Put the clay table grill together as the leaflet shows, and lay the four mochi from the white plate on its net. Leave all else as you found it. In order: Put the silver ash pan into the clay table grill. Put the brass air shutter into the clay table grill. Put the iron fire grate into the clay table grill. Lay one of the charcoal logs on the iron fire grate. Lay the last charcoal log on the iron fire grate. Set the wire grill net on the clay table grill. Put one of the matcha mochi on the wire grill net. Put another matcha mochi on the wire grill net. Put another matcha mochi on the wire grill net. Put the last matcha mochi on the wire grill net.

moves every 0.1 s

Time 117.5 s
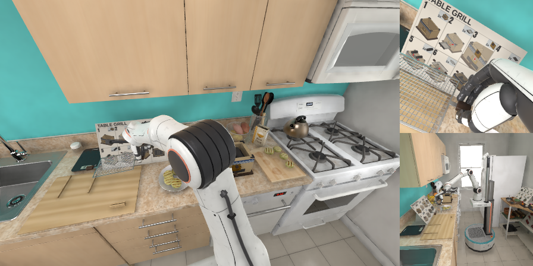C535 R418646401485599498481499598015t521545677i535582679m509583677r486561579l469559572e500546300

R553487509499500500500
R553489509t505536486m499486494
R554491508
R553494508
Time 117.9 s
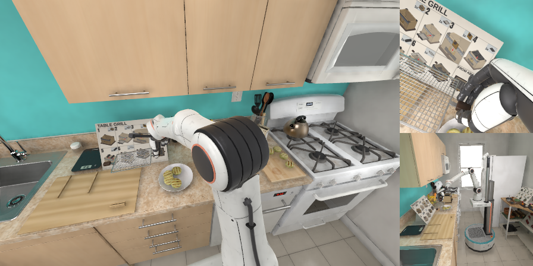C535 R441643406485599498481499598015t521545677i535582679m510583677r486561579l469559572e511541295

R553496508
R554497509
R554498509
R554499508
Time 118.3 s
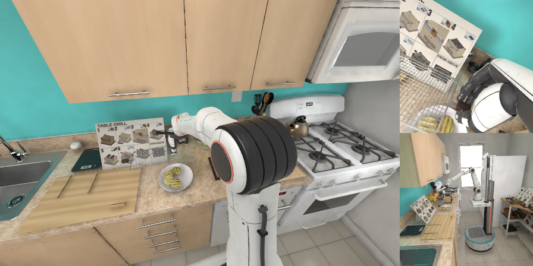C535 R464642410485599498481499598015t521546677i535582679m510583677r486561579l469559572e518539292

R554499508
R554498508
R553499508
R554499508
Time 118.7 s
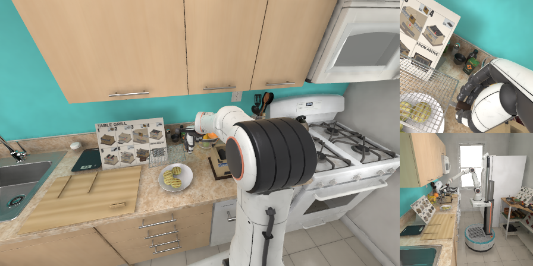C535 R487642414485599498481499598015t521546677i535582679m510583677r486561579l469559572e524538291

R554499508
R553499508499501500500
R553499509
R553499508t506536487i495480492m498487495
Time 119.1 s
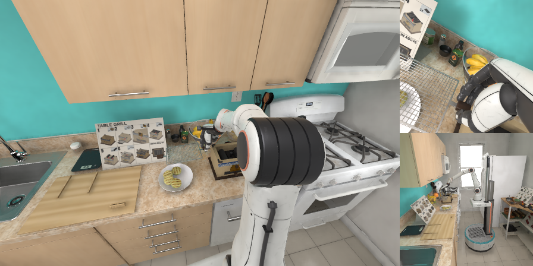C535 R510642418485599497482500598015t521546677i535582679m510583677r486561579l469559572e528538293

R553500507500500500500
R553499508
R553499508
R553499508
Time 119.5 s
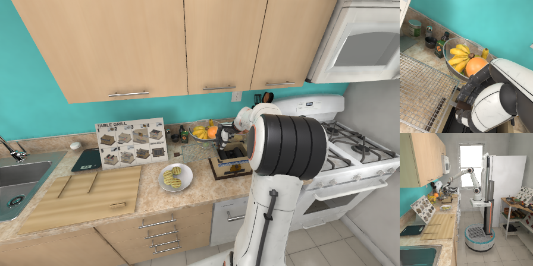C535 R533642422485599497481500598016t522546677i535582679m509583677r486561579l469559572e534540298

R553500508
R553499508
R553499508
R552499508
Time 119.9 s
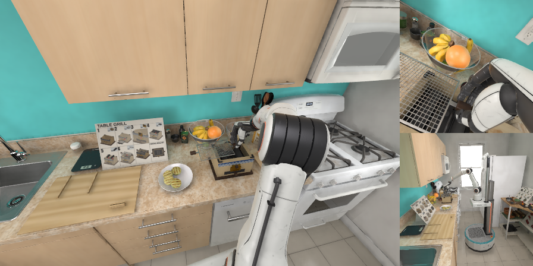C535 R556643426485599497481500598016t522546677i535582679m509583677r486561579l469559572e541544305

R551500507t506536486i495479491
R548499507
R537499505500501501500
R525499503
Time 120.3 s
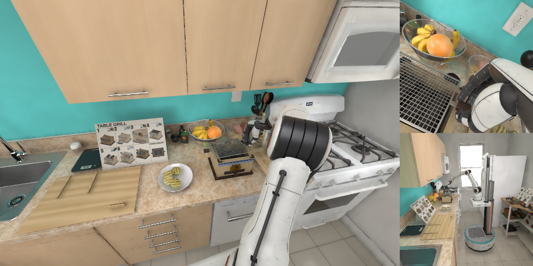C535 R575643429484599497482500598016t522546677i533582679m509583677r486561579l469559572e550549311

R512499501
hold
hold
hold
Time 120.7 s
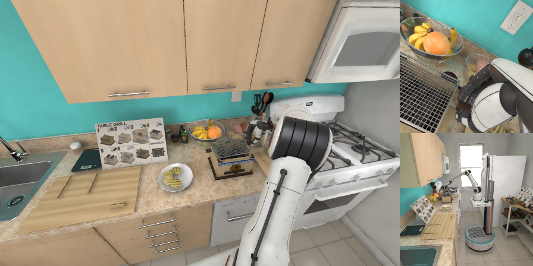C535 R577643429485599497482500598016t522546677i533583679m509583677r486561579l469559572e551551313

hold
hold
R498498498
hold
R498498498
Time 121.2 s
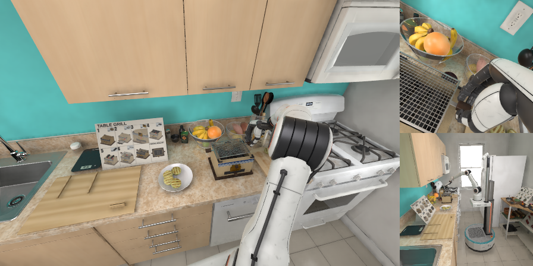C535 R577643429485599497482500598016t522546677i533583679m509583677r486561579l469559572e551550312

hold
Ri496478491m499488495
hold
R503501498500499502500
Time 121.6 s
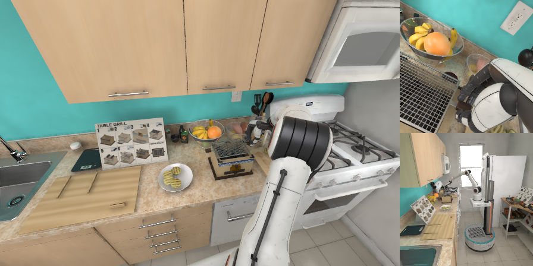C535 R576643429485599497482500598016t522546677i533583679m508583677r486561579l469559572e551550312

R508505496501499504500
R510508495501499504500
R508508495501499504500
R505508496
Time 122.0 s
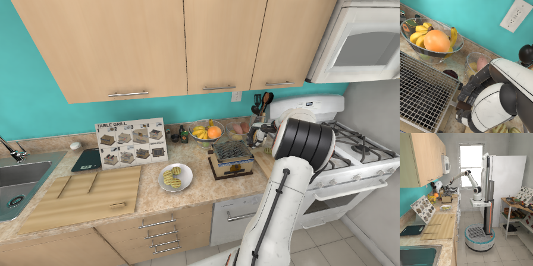C535 R580647428480598498480498598016t522546677i533582679m508583677r486561579l469559572e554552314

R502507498
R499505499
R499504498t505536486m500489496
R499503498
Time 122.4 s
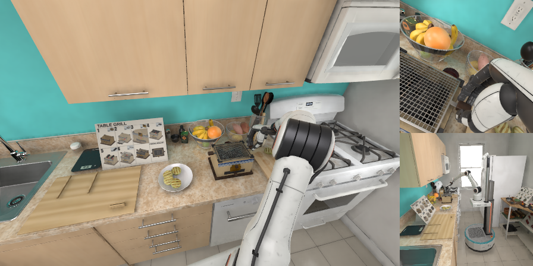C535 R580650428480598498480498598016t521546677i533582679m508583677r486561579l469559572e555553314

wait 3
R499499499t502518495i498488496m500494498
Rt501500500i500499500m500499500
Rt500499500i500501500m500501500
Rt500499500i500502500m500502500
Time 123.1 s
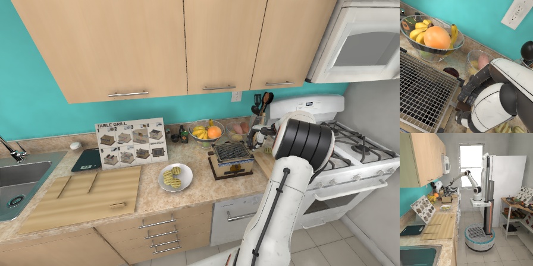C535 R580650428480598498480498598019t521543677i534583679m509583678r486561579l469559572e555553315

Rt500499500i500502500m500503500
Ri500503500m500503500
Rt500494499i500509499m500508500r500500504l501498505
Rt500495499r500498505l500498504
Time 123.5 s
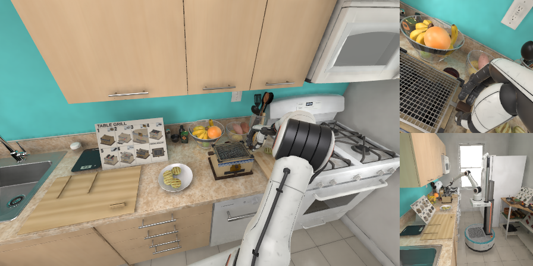C535 R580650428480598498480498598029t521540677i533590678m509590678r486560581l469558574e555553315

Rt500497500r500497510l501497508
Rt500501500i500501500l500499505
Rr500500505
Rr500500503l501500502
Rr500500503l501500502
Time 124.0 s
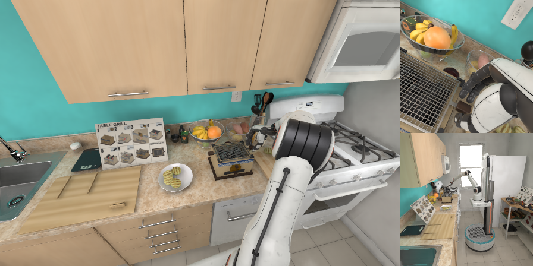C535 R580650428480598498480498598032t521539676i533593678m509593678r486558590l469556581e555553315

Rr500500503l501500502
Rr500500503l500500503
R500492498
R499479498
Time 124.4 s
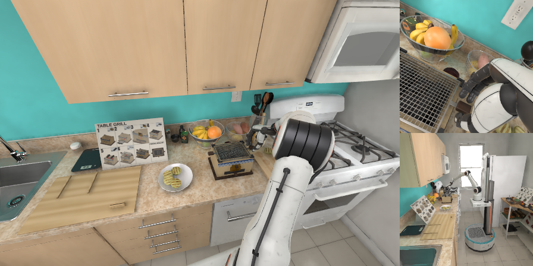C535 R580649427480598498480498598032t521539676i533593678m509593678r486558594l469556584e555553314

R492471496500501499500t500495500i500506500m500506500
R480470492500503498500t500489500i500512500m500512500
R466477488500504498500t500484500i500516500m500516500
R456485484500505498500t500485500i500515500m500514500
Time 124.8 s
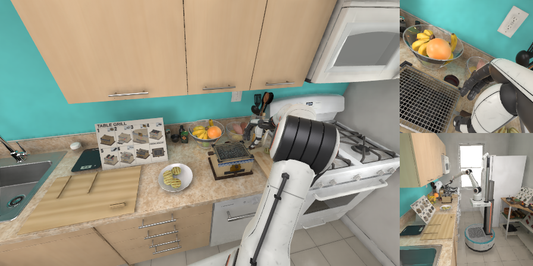C535 R572638425481598499484498599053t521530677i533604678m509604678r486558594l469556584e548546307

R450491482500506497500i500509500m500509500
R449492482500506497500
R448492481500506497500
R449494481499506497500
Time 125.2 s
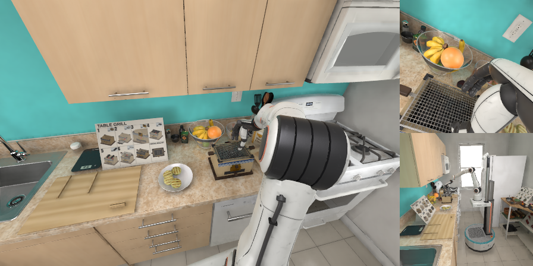C535 R554635418485599501493498600071t521520677i533613678m509613678r486558594l469556584e536538292

R449495482499506498500
R448496482499506498500
R449498482499506498500
R450500483499506498500
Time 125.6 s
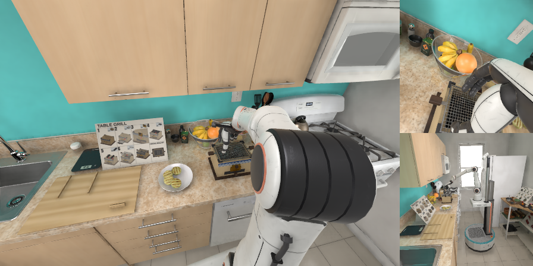C535 R529634410490599502504498600072t521520677i533613678m509613678r486558594l469556584e529536279

R451503483499506498500
R454506484499506498500
R455511484499506498500
R455516485499506498500
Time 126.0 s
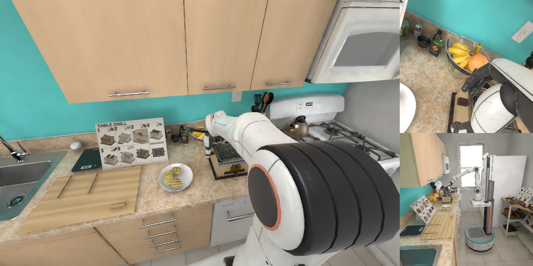C535 R508637403494600502514499599072t521520677i533613678m509613678r486558594l469556584e527535274

R456519485499506498500
R457523485499506498500
R457526485499506499500
R458527485499506499500
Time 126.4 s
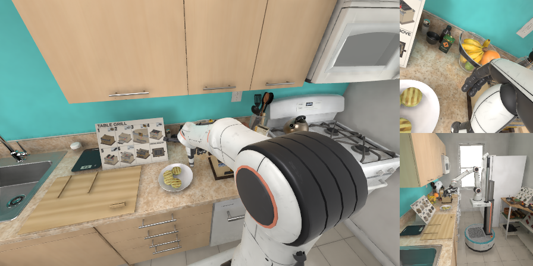C535 R491645397497600502522499598072t521520677i533613678m509613678r486558594l469556584e524535278

R462525487499506498500
R470519489499504499500
R479513492499503500500
R491505496
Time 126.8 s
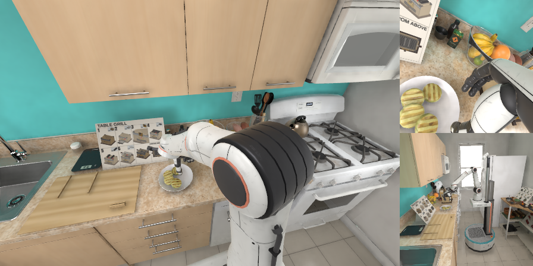C535 R476655392500600501531499595072t521520677i533613678m509613678r486558594l469556584e518537285

R498501499
hold
hold
hold
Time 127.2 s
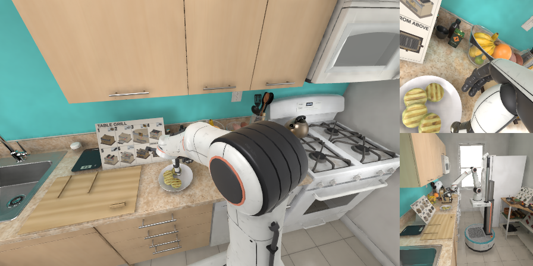C535 R475656391500600500531500595072t521520677i533613678m509613678r486558594l469556584e517537285

hold
R502499500
R503500500
hold
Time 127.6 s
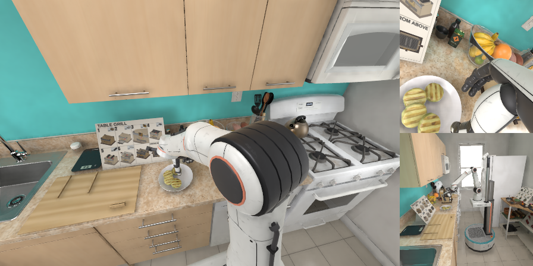C535 R475656392499600500531500595072t521520677i533613678m509613678r486558594l469556584e518537285

hold
Rt500501500i500499500m500499500
R498502498499504500500
R496506496499509500500
R493510494498513500500m500499500
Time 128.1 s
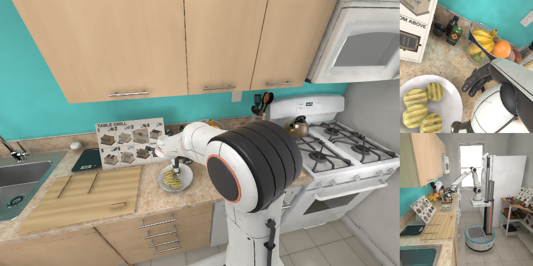C535 R474657391499600499535501594070t521521677i533612678m509613678r486558594l469556584e516538287

R491512493497516501500
R489513493497518502500
R490514492497518502500
R490514492497518501500
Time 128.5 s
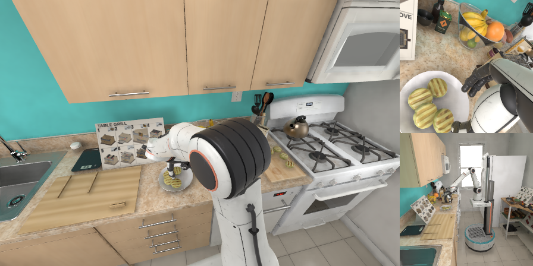C535 R470663388496600496559506580070t521521677i533612678m509612678r486558594l469556584e509540293

R490515492497518501500
R490519493498516502500
R492523493498513502500t500502500i500497500m500498500
R495524495499507501500t500503500i500498500r500500498l501500499
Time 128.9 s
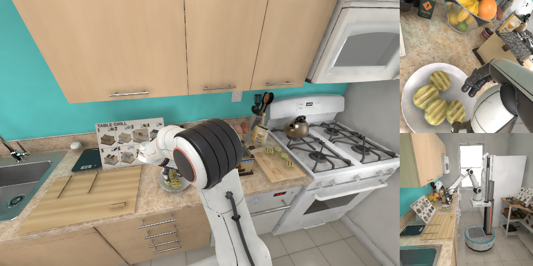C535 R465672385492600494577510563069t521521677i533612678m509611678r486558594l469556584e502545300

R499522497t500502500i500498500r500499500l501500500
R501518498t500503500i500499500m500498500r500500499
R501512499500500501500t500501500m500499500r500500501
R501506499m500501500
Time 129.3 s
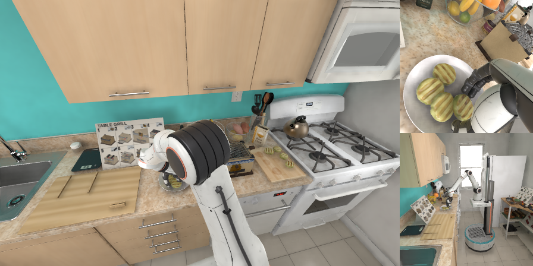C535 R464680384492600494578510561064t521524677i533610678m509609678r486557593l470556584e498548303

R501501499t500499500m500501500
hold
hold
R501500499
R501501499
Rt500498500
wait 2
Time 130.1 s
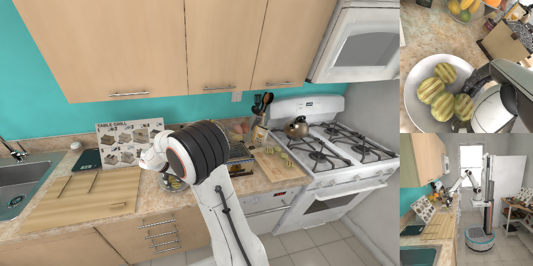C535 R464681384492599494578511561064t521524676i533609678m509610678r486557594l470556584e498548303

R501500499t500505500i500494500m500494500
Rt500511500i500489500m500489500
Rt500511500i500488500m500488500
Rt500510500i500487500m500488500
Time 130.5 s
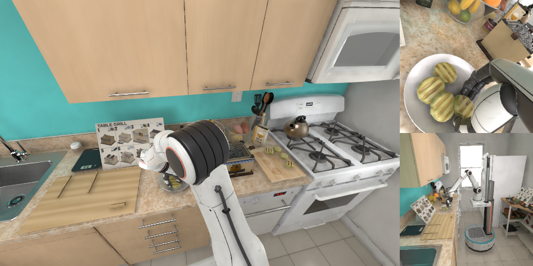C535 R464681384492599494578510561046t522532677i534599678m509600678r486557594l470556584e498548303

Rt500510500i500487500m500487500
Rt500510500i500488499m500487499
Rt500499500m500493499
Rt500504499i499495499m500496498r500500499
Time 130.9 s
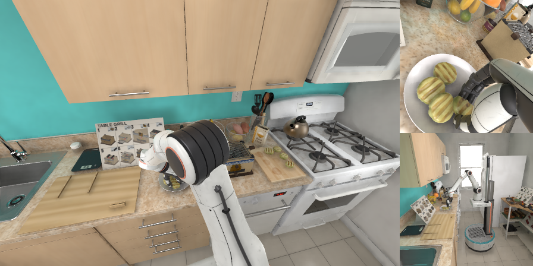C535 R464681384492599494578510561036t521533678i534589679m509591679r486557594l470556584e498548303

Rt500506498i499496499m500496498r500500497l500500498
Rr500500496l500500497
R501497499t500507499
R502493500r500500498l500500498
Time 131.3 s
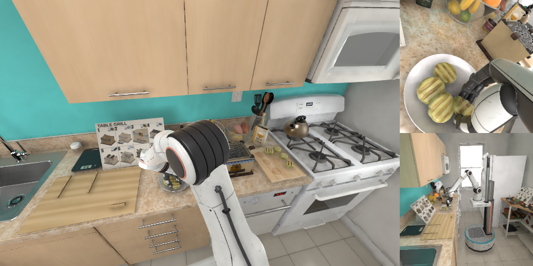C535 R464681384492599494578510561033t522535677i534589678m509591678r486557591l470556582e498548303

R502485500
R502479501r500501499
R503478501
R503480501
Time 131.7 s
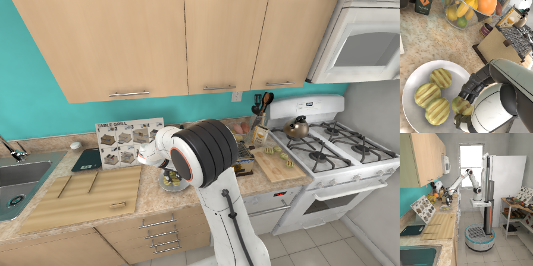C535 R465672384492599494578510561032t521536677i534588678m509590678r486558589l470556581e501545300

R502488500
hold
hold
hold
hold
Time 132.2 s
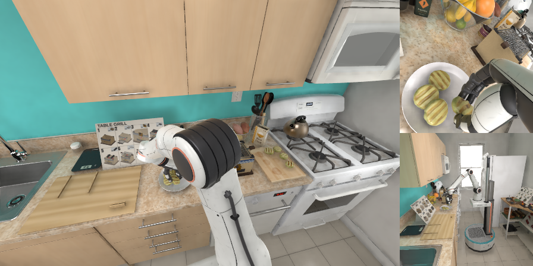C535 R465670384492599494578510561031t521536677i534588678m509590678r486558589l470556581e502545299

R508489502500497500500
R516478505500494500500
R523467508500491500500
R527462509500489499500
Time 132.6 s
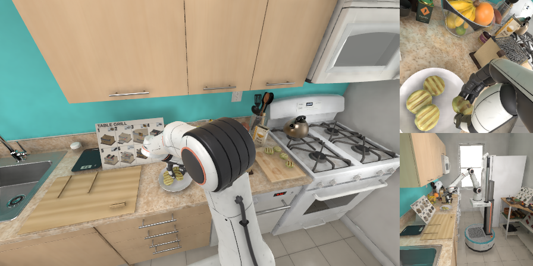C535 R471662387493599493573510568030t521537677i533588678m509589678r486558589l470556581e508541295

R528459509501489499500
R529460509501488499500
R530462510501488499500
R533464512501488500500
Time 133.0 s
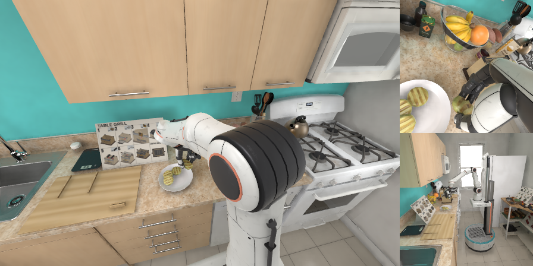C535 R483645391495600493559509580030t521537677i533587678m509589678r486558589l470556581e518537285

R538472514501488500500
R543480515501487499500
R546489516501488499500
R547495516501488500500
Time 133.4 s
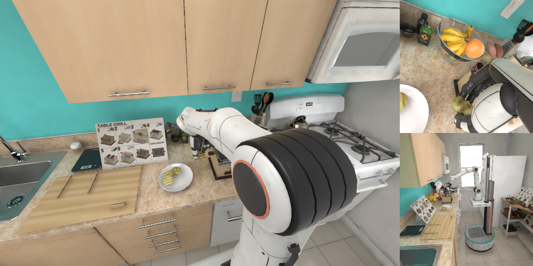C535 R501636398497600493543508590029t521537677i533587678m509589678r486558589l470556581e525536279

R548499516501488500500
R548499517502489499500
R547499517502489499500
R547500516502489500500
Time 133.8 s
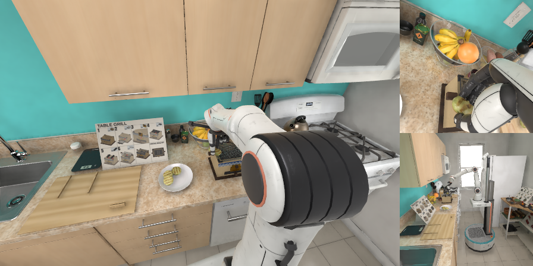C535 R521636406498600493525507596029t521538677i533587678m509589678r486558589l470556581e527536280

R545503515502490500500
R539507513502491499500
R523516508501495499500
R508522502501498500500
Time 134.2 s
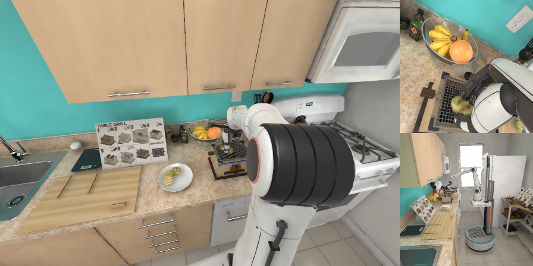C535 R536638411500600494513506599029t521538677i533587678m509589678r486558589l470556581e529537286

R500521499
R499515498
R499508499
R500502499
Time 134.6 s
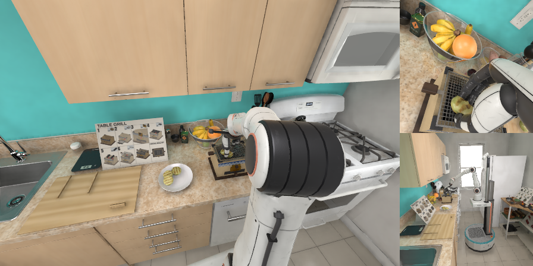C535 R537646412499600495512505599029t521538677i533587678m509589678r486558589l470556581e530537289

hold
hold
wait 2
R499499499
hold
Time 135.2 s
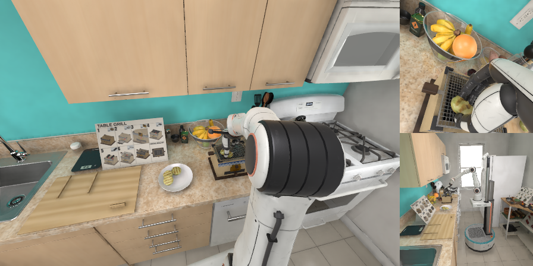C535 R537646411499600495512505599028t521538677i533587678m509589678r486558589l470556581e530537289

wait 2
Rt500502500i501500500m500501500
Rt500498500i500506500m500506500r500500502l501500502
Rt500493500i500514500m500512500r500500503
Rt500492500i500515500m500513500l500500503
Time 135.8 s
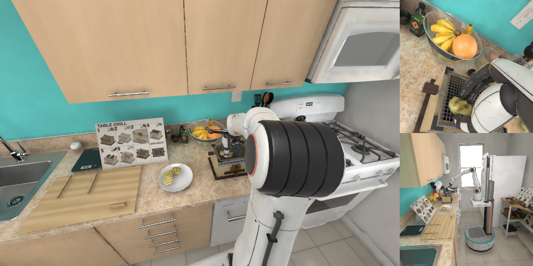C535 R537646411499600495512505599041t521534677i534596678m509597678r486558592l470556582e530537289

Rr500500503l500500502
Rt500497500i500504500r500499502
Rl500500501
hold
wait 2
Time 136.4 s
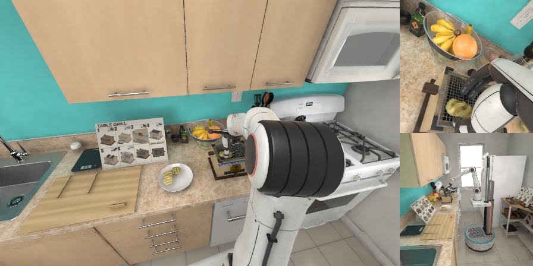C535 R537646411499600495512505599052t521530677i534603678m509604678r486557594l469556584e530537289

R500487499
R497474498500501500500t500497500i500503500m500502500
R487472494500506500500t500492500i500508500m500508500
R474481490500511500500t500492500i500508500
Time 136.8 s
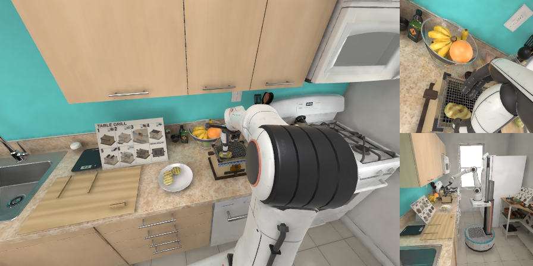C535 R533638410499600495518505598062t521525677i534608678m509608678r486557594l469556584e529536284

R465490486500514499500t500494500
R461496484500515499500
R458500484500516499500
R455500483500518499500
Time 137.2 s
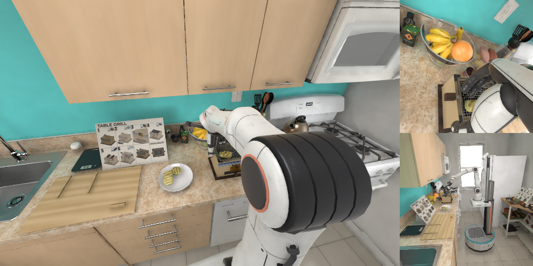C535 R516636404499600497541504591069t521521677i534611678m509612678r486557594l469556584e526535279

R454500482500519499500
R454501482500519500500
R454503483500518500500
R454505483499518500500
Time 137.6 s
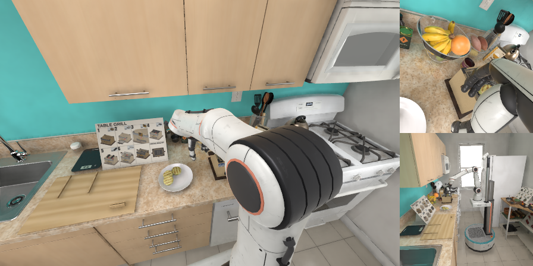C535 R496636396499600499566501575069t521521677i534611678m509612678r486557594l469556584e522536281

R456508483499518500500
R458512483499518500500
R459516483499518500500
R460520484499519500500
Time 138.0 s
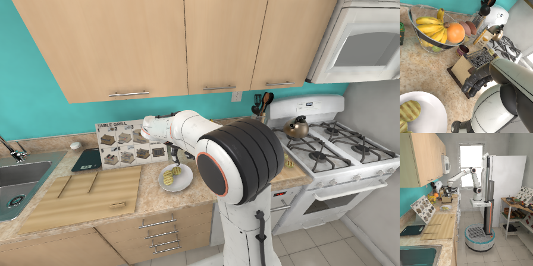C535 R478641389499600500584501554069t521521677i534611678m509612678r486557594l469556584e513539289

R461523484499519500500
R462527485499518500500
R465529486499517500500
R467529486499517500500
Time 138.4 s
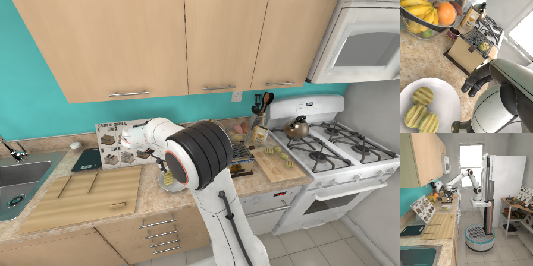C535 R464651384500600501595500532069t521521677i534611678m509612678r486557594l469556584e499546300

R472525488499515500500
R480519491499511501500
R490511494499506501500
hold
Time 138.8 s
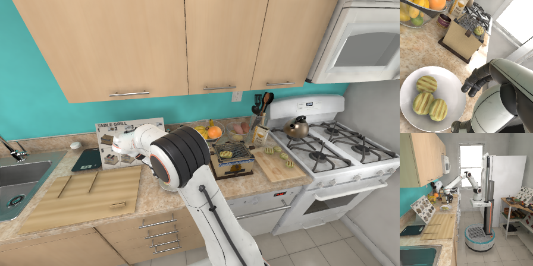C535 R454659380501600500599499515069t521521677i534611678m509612678r486557594l469556584e490553305

hold
hold
hold
hold
R502499500
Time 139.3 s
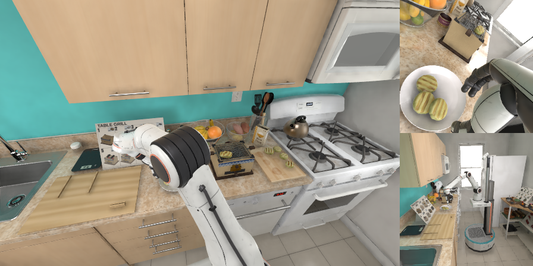C535 R454660380501600500599499515069t521521677i534611678m509612678r486557594l469556584e489553305

hold
hold
R501509509500500504500
R500519519500500507500
